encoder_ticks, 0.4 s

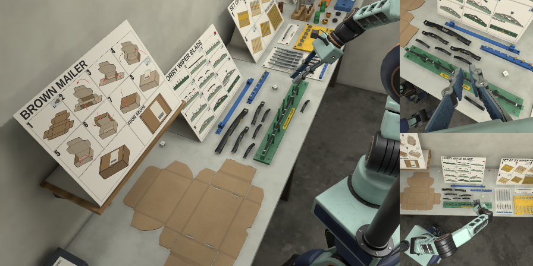R joints 55 36 25 97 29 56 -124, 531 -161 1035, 31 54 -78, 93 -34 13, 16. Torso joints 400. Base. Camera -235 691 1926, 60 -32 -73, -53 -84 -7
2678,2460,2334,3147,2375,2691,635,16,400,0,0,2048

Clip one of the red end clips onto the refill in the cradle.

2678,2461,2333,3145,2375,2691,635,16,400,5,-11,2070
